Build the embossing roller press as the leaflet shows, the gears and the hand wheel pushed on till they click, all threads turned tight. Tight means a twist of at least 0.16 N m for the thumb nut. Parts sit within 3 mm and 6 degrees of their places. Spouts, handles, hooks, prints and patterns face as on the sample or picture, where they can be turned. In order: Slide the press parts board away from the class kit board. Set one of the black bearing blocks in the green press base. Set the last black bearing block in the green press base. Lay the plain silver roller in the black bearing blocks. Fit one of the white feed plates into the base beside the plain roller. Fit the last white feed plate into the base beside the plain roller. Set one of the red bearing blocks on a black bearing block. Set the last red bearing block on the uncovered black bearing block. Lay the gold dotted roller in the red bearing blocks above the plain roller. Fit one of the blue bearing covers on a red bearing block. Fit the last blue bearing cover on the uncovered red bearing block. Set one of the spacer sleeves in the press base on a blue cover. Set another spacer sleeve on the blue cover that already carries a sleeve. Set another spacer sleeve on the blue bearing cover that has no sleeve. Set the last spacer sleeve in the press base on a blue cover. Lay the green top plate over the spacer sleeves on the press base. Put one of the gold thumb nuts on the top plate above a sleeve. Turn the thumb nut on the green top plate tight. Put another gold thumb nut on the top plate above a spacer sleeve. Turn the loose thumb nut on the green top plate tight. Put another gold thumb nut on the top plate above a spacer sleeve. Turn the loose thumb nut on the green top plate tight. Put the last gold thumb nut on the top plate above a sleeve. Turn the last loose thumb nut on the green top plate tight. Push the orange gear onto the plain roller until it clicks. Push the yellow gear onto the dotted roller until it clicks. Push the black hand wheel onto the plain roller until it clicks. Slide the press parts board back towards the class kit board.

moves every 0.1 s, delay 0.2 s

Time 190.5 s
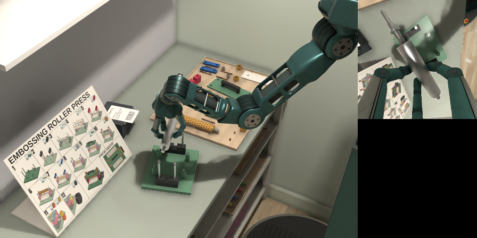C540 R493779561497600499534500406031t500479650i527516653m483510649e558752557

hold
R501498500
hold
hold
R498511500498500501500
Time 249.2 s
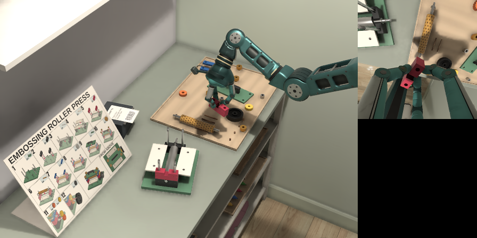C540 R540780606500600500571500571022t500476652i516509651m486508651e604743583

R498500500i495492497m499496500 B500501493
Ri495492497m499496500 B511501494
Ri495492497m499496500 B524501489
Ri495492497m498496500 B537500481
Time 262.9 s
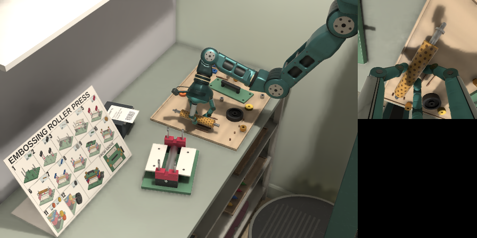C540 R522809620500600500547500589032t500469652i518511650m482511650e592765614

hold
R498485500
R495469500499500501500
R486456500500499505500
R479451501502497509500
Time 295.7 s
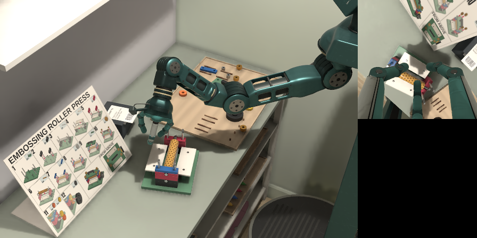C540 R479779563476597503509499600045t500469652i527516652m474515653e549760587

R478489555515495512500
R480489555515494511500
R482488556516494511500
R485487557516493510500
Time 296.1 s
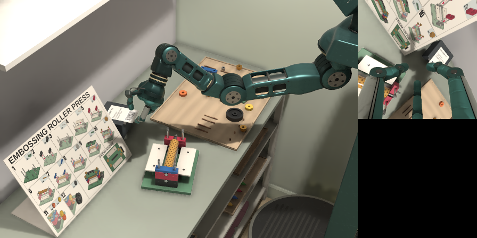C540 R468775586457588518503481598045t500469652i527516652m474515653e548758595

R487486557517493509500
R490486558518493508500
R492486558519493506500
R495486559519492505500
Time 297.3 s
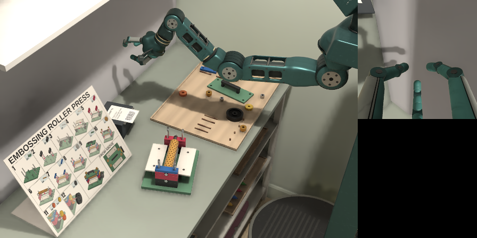C540 R459756659426545550484416553045t500469652i527516652m474515653e550753624

R516494540515493493500
R514496531512494494500
R510498522509496495500
R506499512505498497500
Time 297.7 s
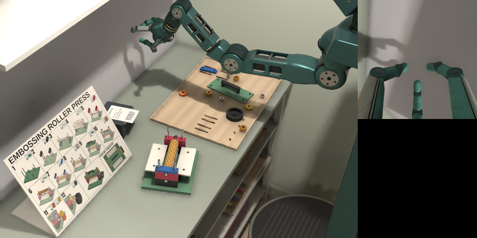C540 R465753681423539551471408527045t500469652i527516652m474515653e554752634

hold
hold
hold
hold
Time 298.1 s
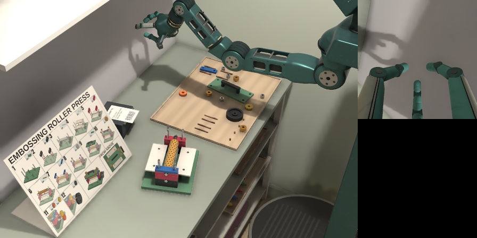C540 R468752687423538551466408517045t500469652i527516652m474515653e555752637

hold
B500500505
B500500518
R499500499 B500500536
R499500497 B500500552
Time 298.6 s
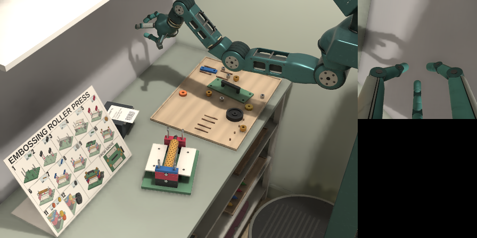C540 R468752686423538551466408518045t500469652i527516652m474515653e555752637

B500500563
R499499498 B500500570
R499499499 B500500572
B500500571
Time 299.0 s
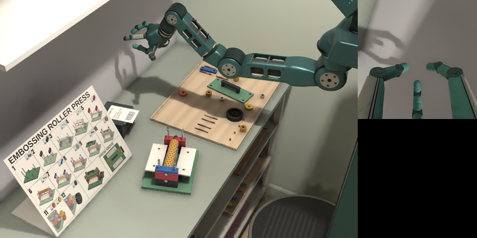C540 R458752665417538542464408514045t500469652i527516652m474515653e549752623

B500500565
R501500500 B500500555
R501500501 B500500541
B500500526
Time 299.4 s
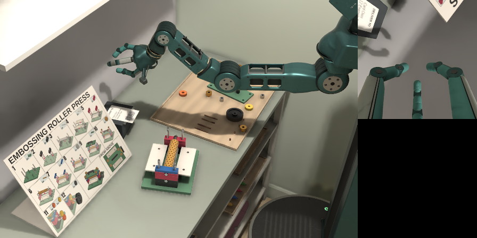C540 R446752624411538524462408506045t500469652i527516652m474515653e545752602

R500500503
R500500503
hold
hold
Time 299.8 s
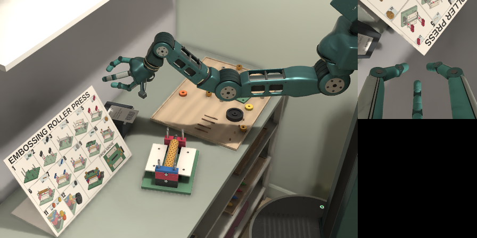C540 R444752602409538514462408502045t500469652i527516652m474515653e544752593

hold
hold
R501504514505498499500
R502509529511495498500
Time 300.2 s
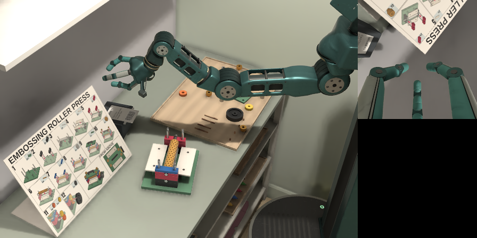C540 R444752603409538514462408502045t500469652i527516652m474515653e544752594

R504515544515493495500
R507518550518492493500
R511520554519491492500
R515522554519491491500
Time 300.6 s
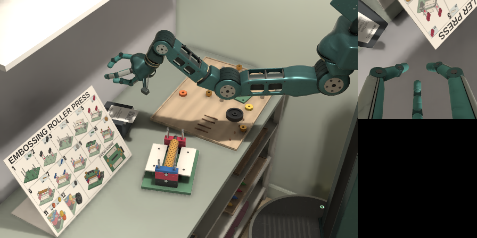C540 R444754611409538514460409491045t500469652i527516652m474515653e544754599

R518524554519491489500
R520523553518491487500
R524524551517491486500
R527524549516492485500
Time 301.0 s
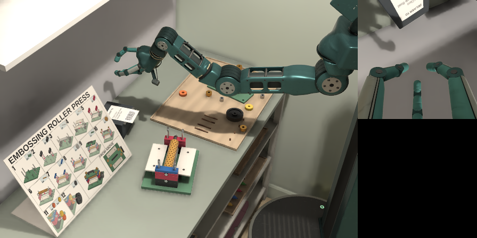C540 R450765636413547514452423458045t500469652i527516652m474515653e547759609

R529524547514492484500
R531523546513493484500
R534523544512493483500
R536523543511493482500
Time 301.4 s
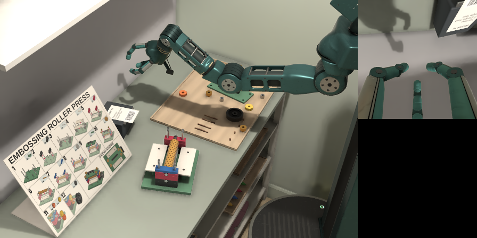C540 R461775657422561516445446436045t500469652i527516652m474515653e551763618

R538522541510494482500
R540522540509494481500
R542520538508494481500
R543519536507494481500
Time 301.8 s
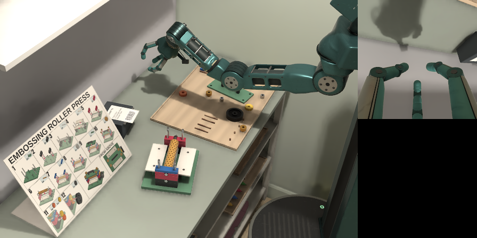C540 R476785676437575520442472423045t500469652i527516652m474515653e555767626

R545518534506495480500
R547516533505495480500
R549515532504496479500
R550514530503496479500
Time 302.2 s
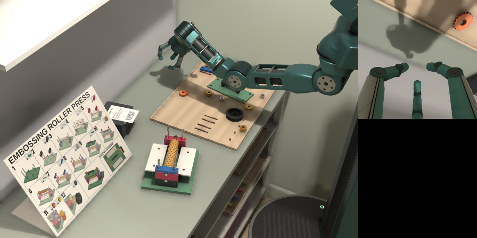C540 R492793690455586523444494417045t500469652i527516652m474515653e560770633

R551512528502496479500
R551510526502496479500
R547508522501497481500
R541506518500497484500
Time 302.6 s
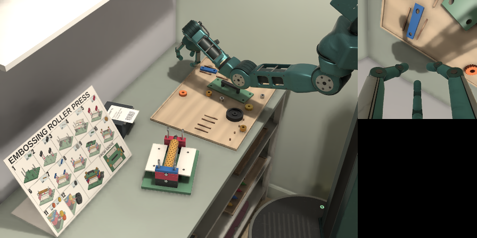C540 R516800706484595527453516414045t500469652i527516652m474515653e565773639

R533504513500498487500
R525503509500499490500
R514502505500500494500
hold
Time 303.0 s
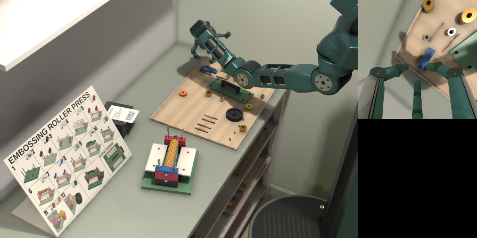C540 R532802714504596527461527412045t500469652i527516652m474515653e570776643

hold
hold
hold
R499508499
R499516499
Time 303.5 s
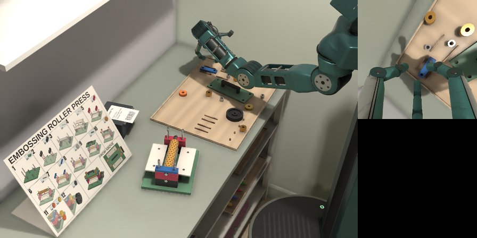C540 R537803716511595527463530412045t500469652i527516652m474515653e571777643

R499520499
R499519500500499500500
R500518499
R500516500500500500500
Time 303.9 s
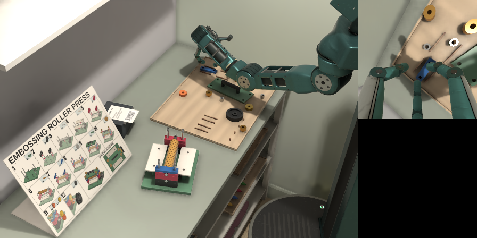C540 R537809715511595527463530412045t500469652i527516652m474515653e571779642

R500510500
hold
Rm499501500
R500503500
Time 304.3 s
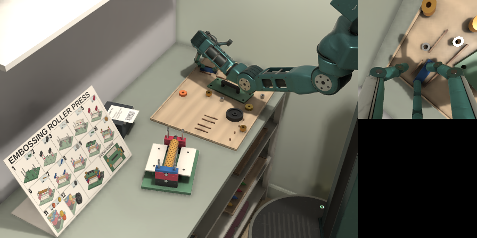C540 R537814715511595528464530412044t500469652i526515652m474515652e572781642

hold
Rm498501501
R501503500i501501501
R507503498500502500500
R514503496500504500500
R517503496499504499500i502501501m498501501
R516503496499504499500
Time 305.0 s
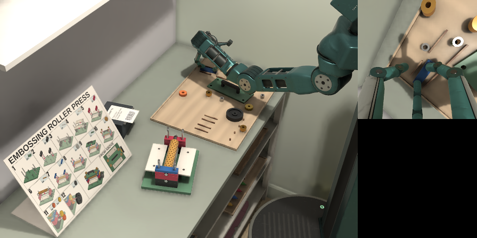C540 R538814715511595528463530412044t500469652i526515652m474515652e573782641

R515503496500504499500i503502501
R515502496500504499500
R510500498499503499500
R505497499i503502502
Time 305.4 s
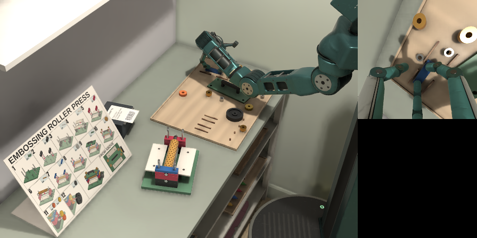C540 R544814713512595527458530414045t500469652i526515652m473516652e575786641

R501492500i502501501
R500488500i499500500
R500490500i498499499m501499499
hold
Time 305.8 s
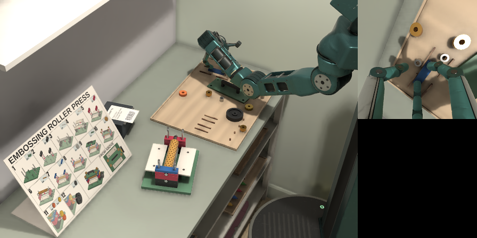C540 R547813713514596526456529415048t500469652i529517654m472516653e576787641

hold
hold
R498492499501503505500t500501500i498499499m501499500
R496484498502506510500t500504499i493496498m505497499
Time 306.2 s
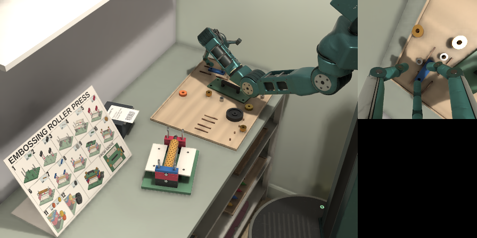C540 R547810713514596526456530415046t500469652i527516653m473515652e576786641

R493485496503510518500t500501500i498499500m501500500
R491493495504514525500t500504499i495497499m504497499
R490497494504517529500t500500501i502501501m499500501
R490497494504518530500
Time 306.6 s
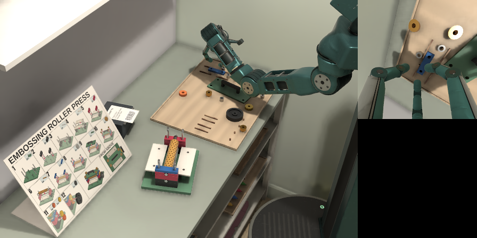C540 R544806712499596528442522422039t500471652i524514652m476514652e576786642

R492495495503518530500
R493493497502519530500t500499500
R493490500502520530500
R492489502501520529500
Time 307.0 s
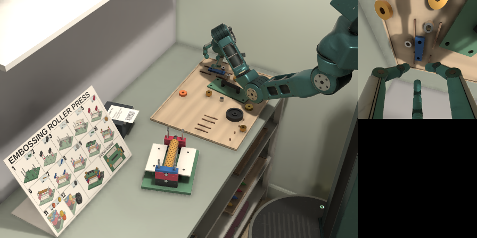C540 R539804710467587537420495440040t500472653i525514652m475514653e581792640

R493487505500520529500
R495485507500520529500
R497485508499521528500
R499485509498522528500
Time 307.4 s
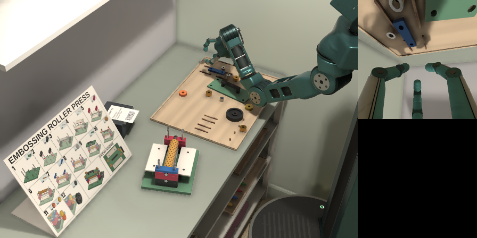C540 R536798711446567551416459465041t500471652i525514653m475514653e585796640

R501485510497522528500
R503487511496522527500
R505489511494523526500
R507490511493524526500
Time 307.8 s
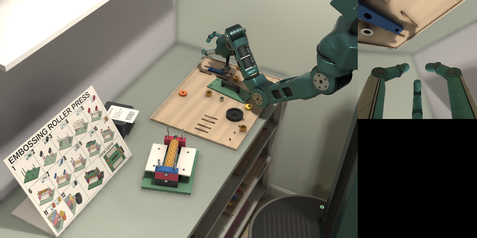C540 R535791716442546567432427492041t500471652i525514653m475514653e587798640

R509491510492524526500
R510494510491523525500
R511497509490524524500
R512500508489524523500
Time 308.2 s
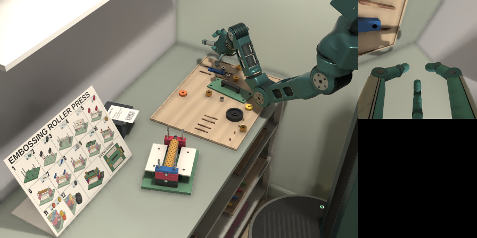C540 R538788720450536579461410516041t500471652i525514653m475514653e589798641

R511503507487524523500
R511505506486524522500
R511508504484524521500
R510511503483524520500
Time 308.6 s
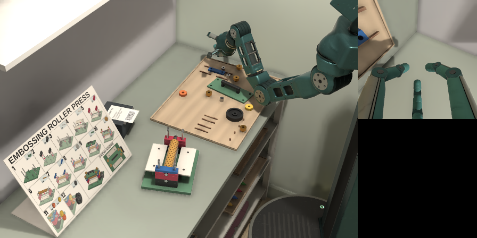C540 R544788724470537588507409541041t500471652i525514653m475514653e590797643

R509513501482525519500
R507514499481525517500
R505515497480524516500
R504515495479524516500
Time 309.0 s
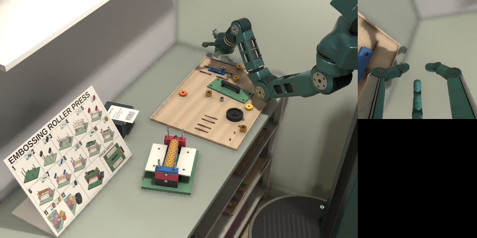C540 R548793725489553584547429552041t500471652i525514653m475514653e591795646

R502515493478524515500
R499514491477523514500
R497512489476523512500
R496511488475523511500
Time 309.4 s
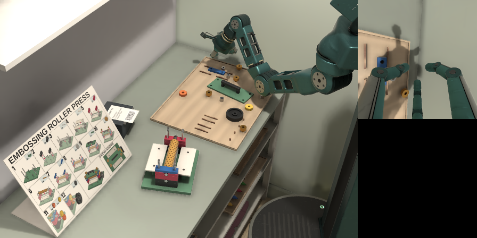C540 R549800722501576565577458548041t500471652i525514653m475514653e591791650

R494509486475523511500
R493506485475522510500
R493503485477519508500
R493501487479517506500
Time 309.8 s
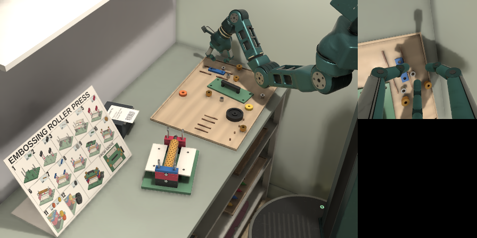C540 R547805716504595532595486529041t500471652i525514653m475514653e591785654

R493499489483513505500
R494499492488510503500
R497499495493506502500
hold
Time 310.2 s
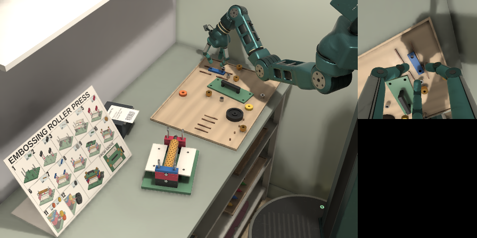C540 R545805710501600504600499509041t500471652i525514653m475514653e591779658

hold
hold
R500514500
R500527500
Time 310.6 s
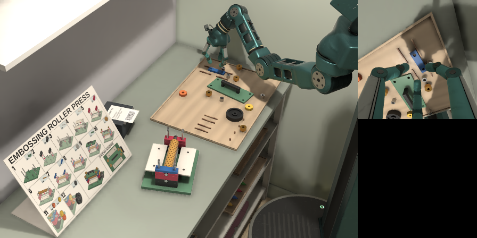C540 R544805709500600500600500505041t500471652i525514653m475514653e591778659

R500532500
R500526500
R501516500
hold
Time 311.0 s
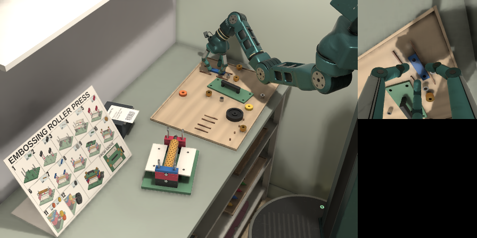C540 R544815709500600500600500505041t500471652i525514653m475514653e592782657

R500502500
Rt500503500i498499500m502499500
Rt500508500i493496500m504498500
Rt500505500i491495500
Rt500505500i496498500m504498500
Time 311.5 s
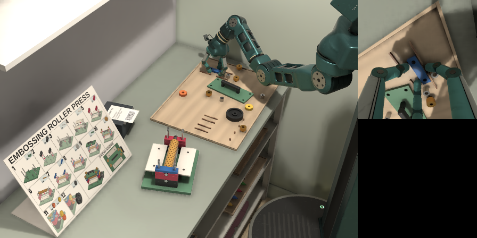C540 R544817709500600500600500505040t500472652i525514652m475514652e592783656

Rt500502500i500500499m504497500
Rt500501500m505497500
hold
Rt500504499i495497499m503498499
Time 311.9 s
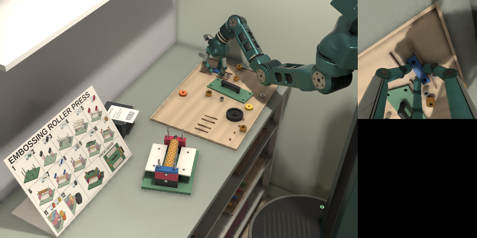C540 R544817709500600500600500505031t500477653i521512653m479512653e592783656

Rt500507497i491495497m507496496
Rt500509496i487493495m510494494
Rm509495495
hold
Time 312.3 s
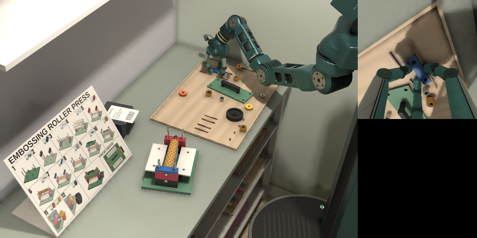C540 R544817709500600500600500505028t500479652i521512652m481511652e592783656

Rm507496497
R500498500
R500495500t500505498
R500490500i487493495m507497498
